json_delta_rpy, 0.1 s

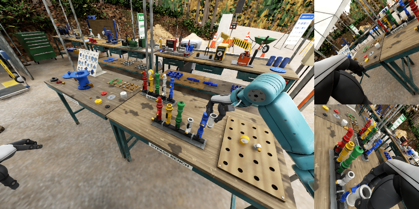R 464 -308 266, -1 0 -100, 100 8 -1, 25, tips 15 27 124, 24 67 125, 6 67 125. L 373 389 229, 26 -2 -97, -96 10 -26, 96, tips 15 12 123, 21 -106 124, 4 -106 125. Base. Head -8 38. Camera 134 -12 620, 78 -11 -61, -14 -99 0

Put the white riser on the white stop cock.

{"right": {"position": {"x": 18.6, "y": 12.3, "z": 2.6}, "grip": 0.11}}
